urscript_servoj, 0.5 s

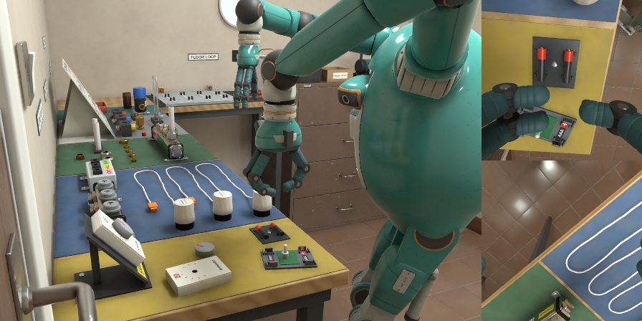R joints 104 28 -69 82 99 -97 -13, 437 43 203, 0 0 -100, 0 100 0, 126, tips 0 -75 146, 12 74 147, -12 74 147. L joints 19 121 -31 129 -75 59 -111, 271 429 90, 0 1 -100, -76 -64 0, 22, tips 0 22 130, 12 -17 131, -12 -17 131. Torso joints 487. Camera 125 1182 399, 27 -91 -30, -96 -28 1
servoj([1.8207, 0.4809, -1.2005, 1.4304, 1.7260, -1.6872, -0.2244]) # right
rq_move(0) # right
set_thumb([0.000, -0.075, 0.146]) # right
set_index([0.012, 0.074, 0.147]) # right
set_middle([-0.012, 0.074, 0.147]) # right
servoj([0.3303, 2.1038, -0.5381, 2.2479, -1.3090, 1.0279, -1.9384]) # left
rq_move(211) # left
set_thumb([0.000, 0.022, 0.130]) # left
set_index([0.012, -0.017, 0.131]) # left
set_middle([-0.012, -0.017, 0.131]) # left
set_torso([0.487])

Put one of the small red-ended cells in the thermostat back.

servoj([0.2816, 2.0336, -0.5305, 2.2970, -1.4798, 0.9995, -1.8381]) # left
rq_move(217) # left
set_thumb([0.000, 0.018, 0.130]) # left
set_index([0.012, -0.017, 0.130]) # left
set_middle([-0.012, -0.017, 0.130]) # left
